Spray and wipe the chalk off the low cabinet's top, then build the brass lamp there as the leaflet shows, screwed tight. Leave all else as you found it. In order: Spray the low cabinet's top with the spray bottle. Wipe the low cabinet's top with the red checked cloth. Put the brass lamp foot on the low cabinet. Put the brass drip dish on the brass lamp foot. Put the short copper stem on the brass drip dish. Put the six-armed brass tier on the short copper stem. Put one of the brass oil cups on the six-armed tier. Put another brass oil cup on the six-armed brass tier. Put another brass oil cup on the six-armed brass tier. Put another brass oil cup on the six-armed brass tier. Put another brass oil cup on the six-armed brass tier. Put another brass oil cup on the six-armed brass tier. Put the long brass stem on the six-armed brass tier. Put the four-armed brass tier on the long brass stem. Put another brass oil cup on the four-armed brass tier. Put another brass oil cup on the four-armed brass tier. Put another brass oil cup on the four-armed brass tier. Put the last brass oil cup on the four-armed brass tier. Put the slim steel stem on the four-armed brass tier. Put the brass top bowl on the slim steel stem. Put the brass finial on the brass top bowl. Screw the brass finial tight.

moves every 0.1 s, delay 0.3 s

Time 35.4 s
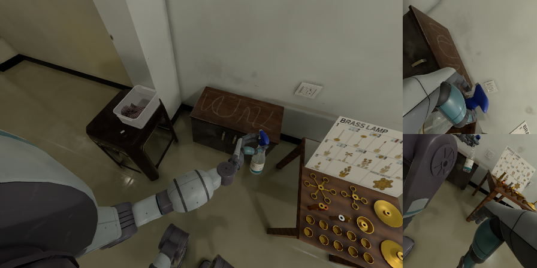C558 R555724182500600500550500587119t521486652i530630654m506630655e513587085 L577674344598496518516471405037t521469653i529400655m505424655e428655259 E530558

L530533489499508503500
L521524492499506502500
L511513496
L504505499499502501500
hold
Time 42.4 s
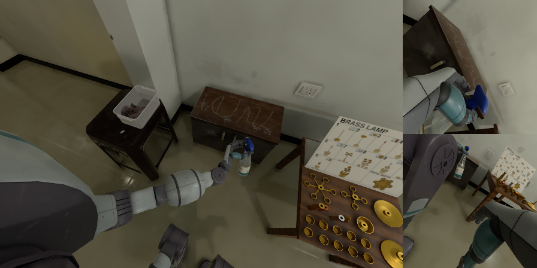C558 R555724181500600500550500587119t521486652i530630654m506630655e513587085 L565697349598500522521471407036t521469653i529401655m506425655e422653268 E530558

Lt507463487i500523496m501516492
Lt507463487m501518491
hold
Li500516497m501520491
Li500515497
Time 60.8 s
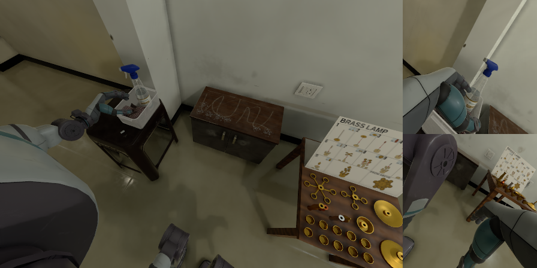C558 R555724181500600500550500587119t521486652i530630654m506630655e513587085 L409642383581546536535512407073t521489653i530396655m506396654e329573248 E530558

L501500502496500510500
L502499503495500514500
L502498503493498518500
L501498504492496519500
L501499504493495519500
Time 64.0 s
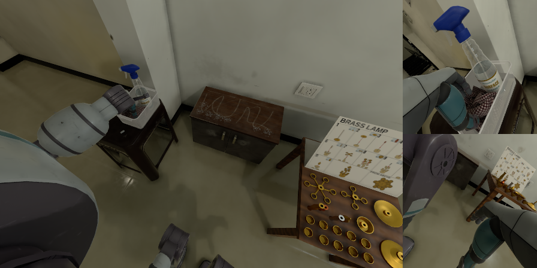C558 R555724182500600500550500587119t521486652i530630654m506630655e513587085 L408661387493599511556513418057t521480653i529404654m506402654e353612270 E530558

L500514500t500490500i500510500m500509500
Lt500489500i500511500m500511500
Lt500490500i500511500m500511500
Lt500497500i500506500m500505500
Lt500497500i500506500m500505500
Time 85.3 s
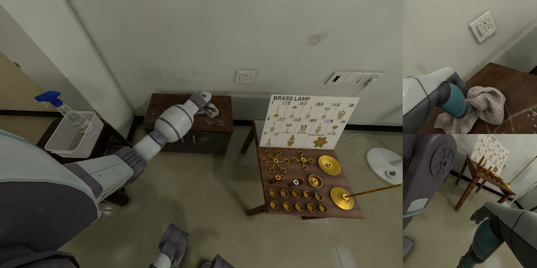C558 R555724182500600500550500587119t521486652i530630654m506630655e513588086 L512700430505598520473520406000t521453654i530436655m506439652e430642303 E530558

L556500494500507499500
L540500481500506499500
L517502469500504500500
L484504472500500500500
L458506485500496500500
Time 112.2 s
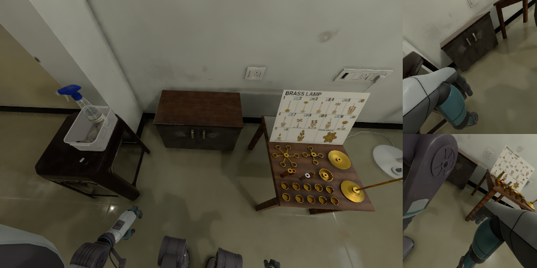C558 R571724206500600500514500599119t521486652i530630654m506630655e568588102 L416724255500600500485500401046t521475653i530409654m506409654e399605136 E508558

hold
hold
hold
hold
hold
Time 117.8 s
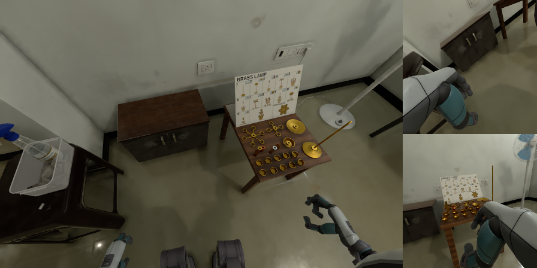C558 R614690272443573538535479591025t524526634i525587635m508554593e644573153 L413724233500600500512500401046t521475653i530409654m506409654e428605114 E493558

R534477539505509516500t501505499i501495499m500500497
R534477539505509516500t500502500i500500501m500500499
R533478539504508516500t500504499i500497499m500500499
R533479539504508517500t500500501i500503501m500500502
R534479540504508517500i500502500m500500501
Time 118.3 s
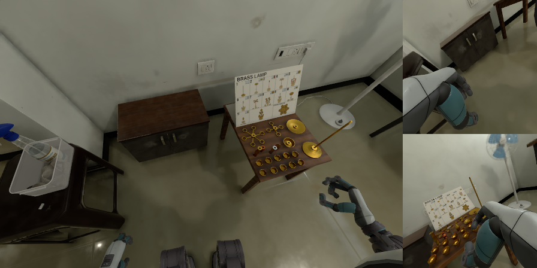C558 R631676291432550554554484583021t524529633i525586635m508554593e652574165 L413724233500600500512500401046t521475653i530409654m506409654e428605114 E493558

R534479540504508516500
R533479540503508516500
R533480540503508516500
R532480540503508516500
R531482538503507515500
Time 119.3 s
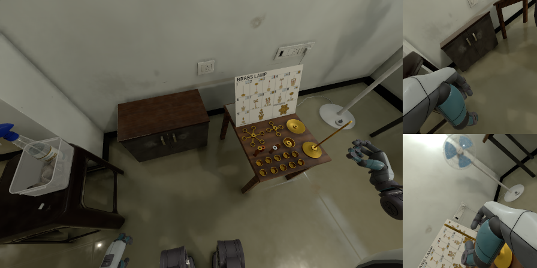C558 R664653331433503574574511567020t525530634i525587635m508554593e662578191 L413724232500600500512500401046t521475653i530409654m506409654e428605114 E493558

hold
hold
R496500507
R492499515
R489499522
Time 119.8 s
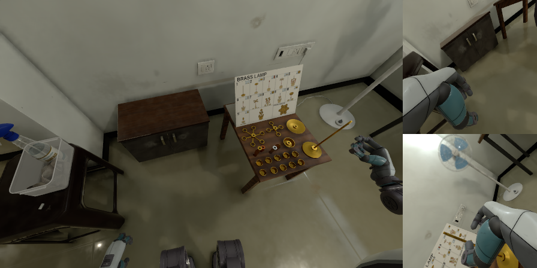C558 R666652334434500576575514565020t525530634i525587635m508554593e662579193 L413724233500600500512500401046t521475653i530409654m506409654e428605114 E493558

R488499523
R487499521
R488499517
R489500514
R490500511
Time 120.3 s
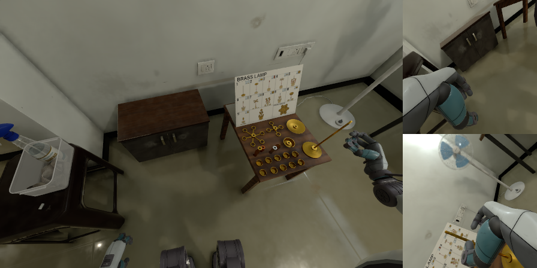C558 R663652341434500576575514565020t525530634i525587635m508554593e662583196 L413724232500600500512500401046t521475653i530409654m506409654e428605114 E493558

R494500507
R498500503
hold
Rt500502500i500498500
Rt499505500i500495500
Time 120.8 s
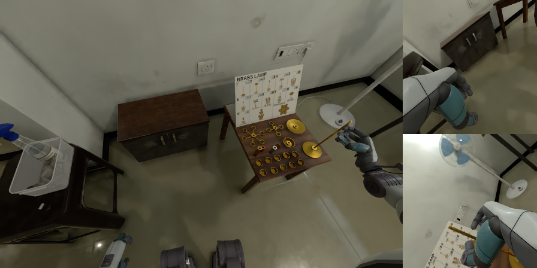C558 R658652348434500576575514565020t525530634i525587635m508554593e660587199 L413724232500600500512500401046t521475653i530409654m506409654e428605114 E493558

hold
Rt500503500i501495500
Ri500495500
Rt500501500i500495500
Rt500502499i500495500
Rt500503500i501495500
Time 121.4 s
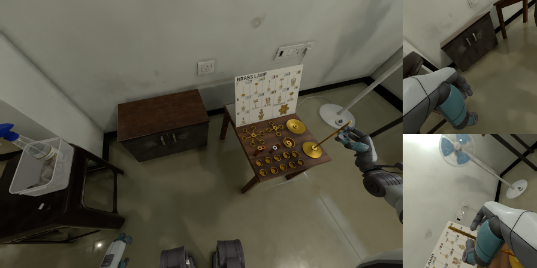C558 R658652348435500576575514565013t524535634i526582635m508554593e660587199 L413724233500600500512500401046t521475653i530409654m506409654e428605114 E493558

Rt500503500i501495500
Rt500503500i501495500
Rt500504500i500495500
Rt500504500i500495500
Rt500504500i500495500
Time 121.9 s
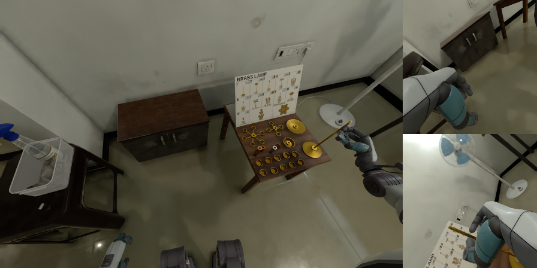C558 R658652348435500576575514565006t524538633i527574635m508554593e660587199 L413724233500600500512500401046t521475653i530409654m506409654e428605114 E493558

Rt500504500i500499500
Rt500504500
Rt500505499i500501499
Rt500505500
R499500500t500504500
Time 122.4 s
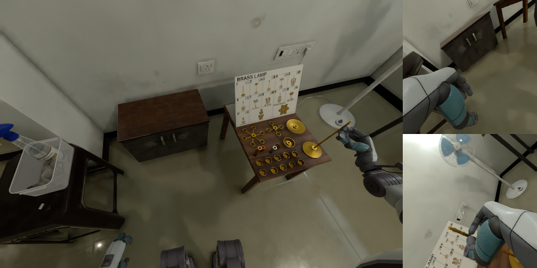C558 R658652348435500576575514565000t524543634i527569636m508554593e660587199 L413724233500600500512500401046t521475653i530409654m506409654e428605114 E493558

Rt500504500
Rt501503498i501496498
Rt502510494i502488494m500500497
Rt503517489i504482489m500499496
R500496500t503520487i504480488
R499489500i504480488m500500496
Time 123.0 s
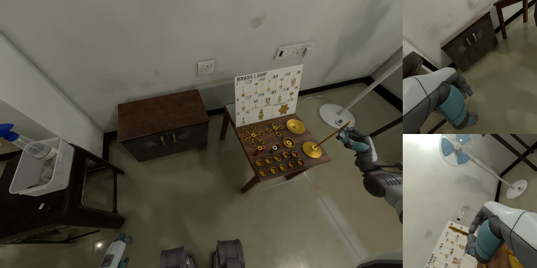C558 R658652348435500576575514565000t524549634i527571635m508554593e660587199 L413724233500600500512500401046t521475653i530409654m506409654e428605114 E493558

R499479500m500500496
R499472499t503517490i503484491m500500496
R493467501500499500500m500500496
R481465503500498500500m501500496
R466469505500497500500t504518489i503484490m501500496
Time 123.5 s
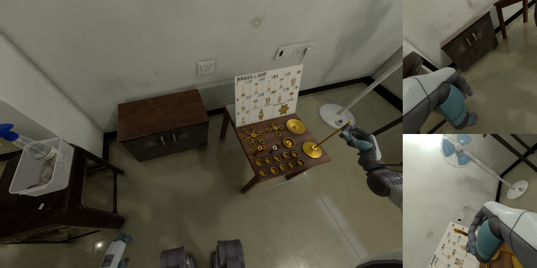C558 R658646348435500576575514565000t524552631i529566633m508554586e661585198 L413724233500600500512500401046t521475653i530409654m506409654e428605114 E493558

R453478507500496500500m500500497
R444487508500495500500m500501497
R441492508501494500500
R441494508500494500500m500502499
R442494508500494500500m500501499
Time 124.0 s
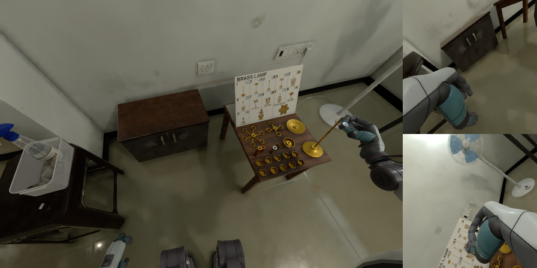C558 R643632350431501573572514568000t524552632i528565633m509554580e660582191 L414724233500600500512500401046t521475653i530409654m506409654e428605114 E493558

R441494508500494500500t503514492i503487493m500501497
R442494508500494500500t502510494i502491495
R442495510500495500500t501505497i501496498m500501497
R442497511500495500500t501501499i501500500m500501497
R442498513500494500500t500497500i499503501m500501499
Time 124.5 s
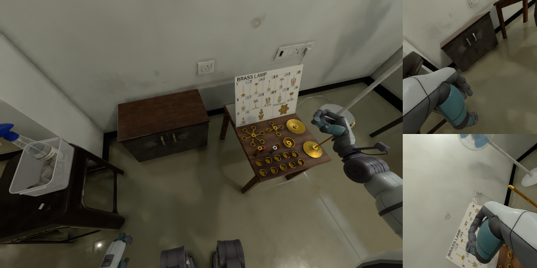C558 R613629354425500566565514574000t524552632i528565633m509556577e653597191 L413724233500600500512500401046t521475653i530409654m506409654e428605114 E493558

R443499515500494500500i499503501m500499504
R444500518500495500500m500498507
R443502519500495500500t501503498i501497499m500498508
R444502520500494499500t502511494i502489494
R445504522500494499500t503518489i503483489m500500501
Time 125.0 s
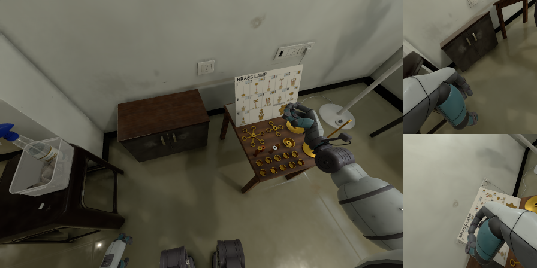C558 R584628360419500559558514580000t524549632i528568634m509556577e639617196 L413724233500600500512500401046t521475653i530409654m506409654e428605114 E493558

R446505524499495500500t503516491i503486491m500501497
R446507525499495500500t502510494i501491494m500500496
R447507527500495500500t502506497i502495497m500500497
R449508528500495499500t501501499i501499499m500501497e471518539
R450509529500496499500t500497501i499503501m500501497e470516539
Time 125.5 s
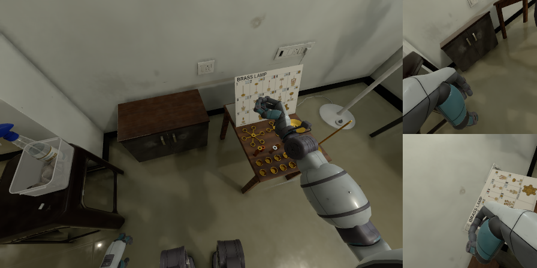C558 R555629371414499551551514585000t523552630i528565633m509555581e622635210 L413724233499600500512500401046t521475653i530409654m506409654e428605114 E493558

R450510530499496500500t500495502i499504502m500501499
R450511531499496500500t500496501m500499503
R451512533500496500500t501502499i501498499m500499506
R451512533500496499500t502512494i502489494
R451512533500496499500t500499502i499500501m499499513
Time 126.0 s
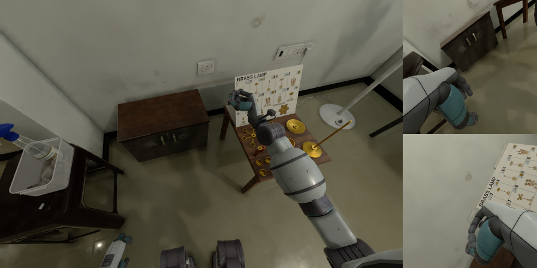C558 R529633385410499544543514589000t524549632i528569635m509556577e607644230 L413724233500600500512500401046t521475653i530409654m506409654e428605114 E493558

R451512533499495500500t499498503i498501503
R452513533499495500500t500495502i498504502m500500507
R453513534499496499500t501502498i500498498m500501499
R453513533500496499500t502511494i502489493m500500496
R455513531500497499500t503519489i503482488m500500496
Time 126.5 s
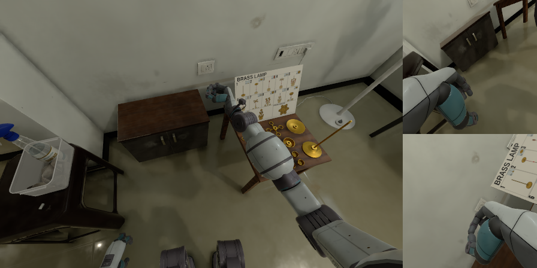C558 R504639402407499536536514592000t524549633i528568636m508554592e594646252 L414724233500600500512500401046t521475653i530409654m506409654e428605114 E493558

R462514527499497500500t503515492i503485491m500500496
R470518520499498500500t502510494i502490494m500500496
R483523514t502505497i502495497m500500496
R492526507499499499500t500501499i499499499m500500496
R498522503t499496501i494505502m500500496
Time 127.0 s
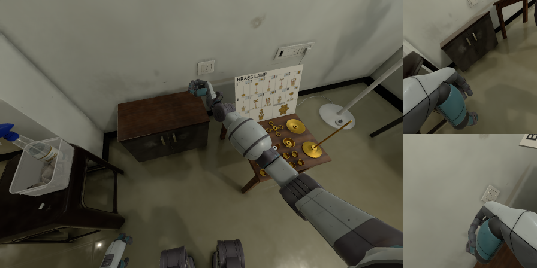C558 R482645416405499530529514595000t524552631i528565633m508555587e585640276 L414724233500600500512500401046t521475653i530409654m506409654e429605114 E493558

R501515501t499495501i497505502m500500496
R501514499i499503501m500501498
R501508500t500502499i500498499m500500502
Rt502511495i502489494
R500502500t503519490i503482489m500500501
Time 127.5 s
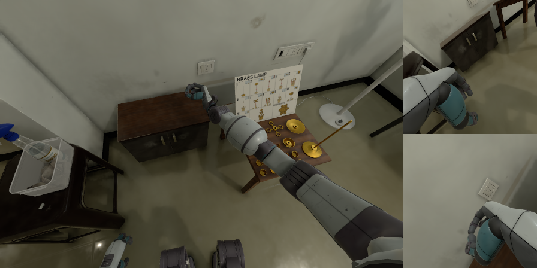C558 R478655419404500529528514595000t524548631i529569635m508555581e585634286 L413724233500600500512500401046t521475653i530409654m506409654e428605114 E493558

Rm500501498
Rt503511494i501490494m500500496
Rt503507496i502494496m500500497
Rt502502499i502498499m500501497
R501500499500501500500t502500500i502501500m500500498
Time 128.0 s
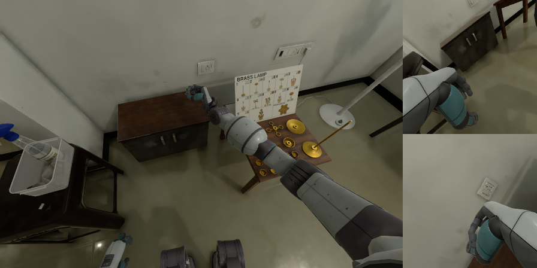C558 R479657419404500529528514595000t522552630i528565633m508555581e585634287 L413724233500600500512500401046t521475653i530409654m506409654e428605114 E493558

R507499492500503500500t501494501i500506501m500499501
R515499482500505501500t500483504i499516503m500499507
R526498472500507501500t500479501i498522503m500499514
R533498466500509501500t499481502i497519502
R537498461500510500500t500490500i497510500
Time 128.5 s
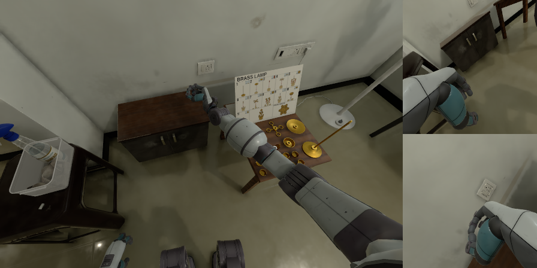C558 R480657417405500531531514594000t524548631i530569633m508555579e584636283 L414724232500600500512500401046t521475653i530409654m506409654e428605114 E493558

R540498458500511501500i497502499m500501503
R542498456499512501500t501500500e472521422
R543499455499513501500i499498499m500500501e472514425
R543498455500512501500t500501500e474508429
R543498456500512501500i500499500e477503434
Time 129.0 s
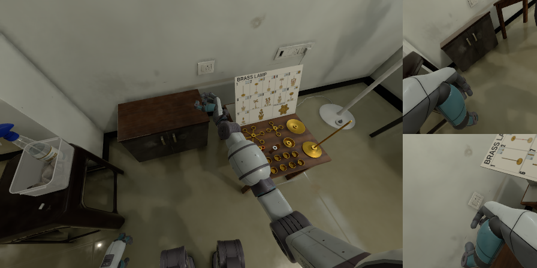C558 R497656399411501545545515588024t524527633i526589636m508554592e574653248 L413724233500600500512500401046t521475653i530409654m506409654e428605114 E493558

R544498458500511501500e482500440
R544497459500511501500t500501500i500499500e486497444
R546497460500510501500e491494448
R546497461500510501500
R547498463500509501500
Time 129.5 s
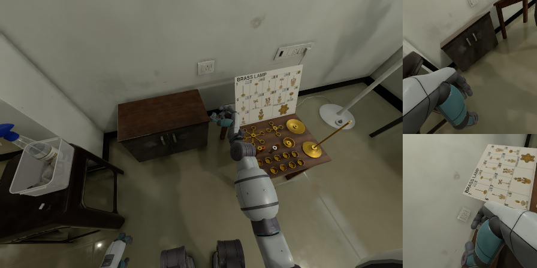C558 R520655378422501562561517577022t524529633i525588635m508554593e561656214 L414724233500600500512500401046t521475653i530409654m506409654e428605114 E493558

R548498465500508501500
R550498467501508501500
R551498468501508501500
R551498470500507501500
R552498472500506500500
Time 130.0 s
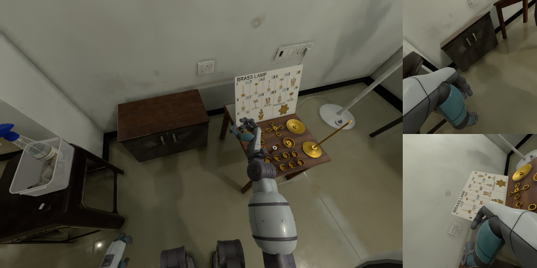C558 R544654360432502573573518566021t524529633i525587635m508554593e559652190 L414724233500600500512500401046t521475653i530409654m506409654e428605114 E493558

R554498474500505500500
R555499476500505500500
R556498478501504500500
R556499481501504500500
R558500483
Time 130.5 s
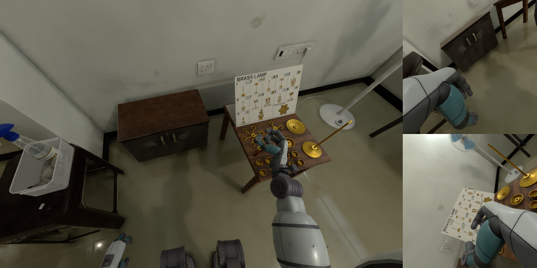C558 R571653345441502580579518558021t524529633i525587635m508554593e569646174 L413724233500600500512500401046t521475653i530409654m506409654e428605114 E493558

R558499485500502500500
R559499487
R559500490
R560500493501500500500
R560500495501499500500
